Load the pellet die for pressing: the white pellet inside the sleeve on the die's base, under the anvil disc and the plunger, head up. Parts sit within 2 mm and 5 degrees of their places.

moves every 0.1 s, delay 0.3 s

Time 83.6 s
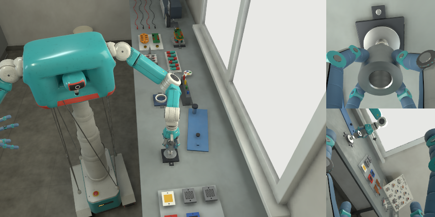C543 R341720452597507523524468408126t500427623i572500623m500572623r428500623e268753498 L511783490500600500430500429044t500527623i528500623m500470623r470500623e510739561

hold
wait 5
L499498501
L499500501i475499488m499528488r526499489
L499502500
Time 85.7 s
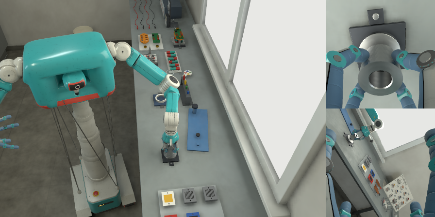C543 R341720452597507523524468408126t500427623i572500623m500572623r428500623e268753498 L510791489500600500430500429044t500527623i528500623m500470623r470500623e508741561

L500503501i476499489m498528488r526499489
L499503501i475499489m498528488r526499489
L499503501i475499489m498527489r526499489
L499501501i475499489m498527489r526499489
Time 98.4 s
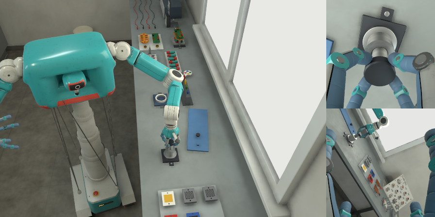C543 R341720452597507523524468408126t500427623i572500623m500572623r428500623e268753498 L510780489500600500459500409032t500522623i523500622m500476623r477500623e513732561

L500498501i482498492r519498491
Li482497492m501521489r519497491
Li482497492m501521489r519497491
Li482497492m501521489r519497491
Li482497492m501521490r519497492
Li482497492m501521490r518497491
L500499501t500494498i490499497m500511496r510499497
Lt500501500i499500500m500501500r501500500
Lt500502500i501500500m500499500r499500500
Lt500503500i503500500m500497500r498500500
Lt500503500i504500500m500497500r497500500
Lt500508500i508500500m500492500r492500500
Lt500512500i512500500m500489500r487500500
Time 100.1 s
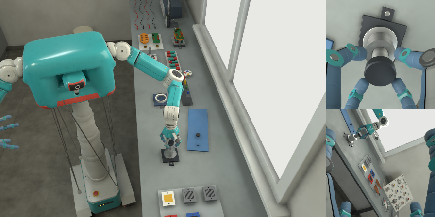C543 R341720452597507523524468409126t500427623i572500623m500572623r428500623e268753498 L510780489500600500459500409050t500531623i531500623m500468623r469500623e513732561

hold
L500495500
L500488501
L498476503
L496465505e509481502
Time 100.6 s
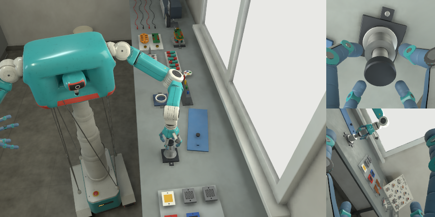C543 R341720452597507523524468409126t500427623i572500623m500572623r428500623e268753498 L510780489500600500459500409062t500538623i538500623m500463623r462500623e513732561

L493459511e514468507
L488459519e515464513
L484466524e513466516
L483477525e509476517
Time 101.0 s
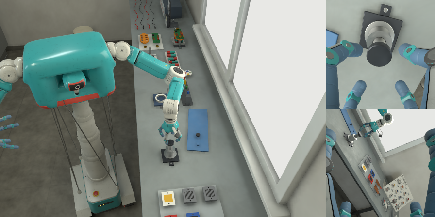C543 R341720452597507523524468408126t500427623i572500623m500572623r428500623e268753498 L509768490500600500459500409062t500538623i538500623m500463623r462500623e516727561

L485486521e505488515
L489493516e503494512
L494496510
hold
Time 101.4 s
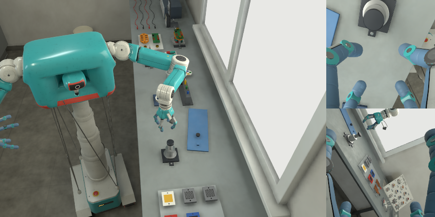C543 R341720452597507523524468408126t500427623i572500623m500572623r428500623e268753498 L503756500501600500459500409062t500538623i538500623m500463623r462500623e521713568

hold
L500499501
hold
hold
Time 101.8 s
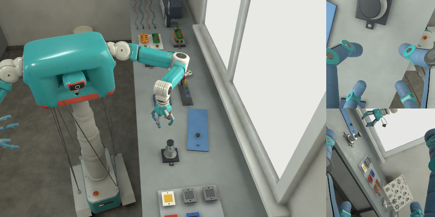C543 R341720452597507523524468409126t500427623i572500623m500572623r428500623e268753498 L500755503500600500459500409062t500538623i538500623m500463623r462500623e522711571

hold
hold
hold
hold
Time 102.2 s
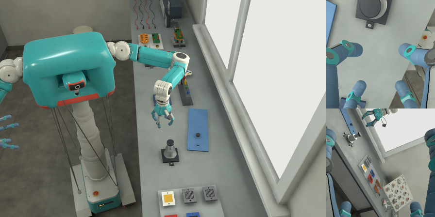C543 R341720452597507523524468409126t500427623i572500623m500572623r428500623e268753498 L500755503500600500459500409062t500538623i538500623m500463623r462500623e522711571

hold
hold
hold
hold
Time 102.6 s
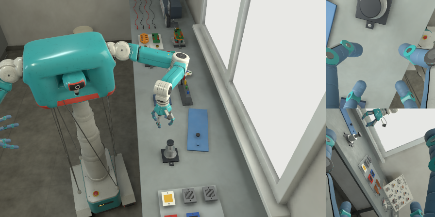C543 R341720452597507523524468409126t500427623i572500623m500572623r428500623e268753498 L500755503500600500459500409062t500538623i538500623m500463623r462500623e522711571

done
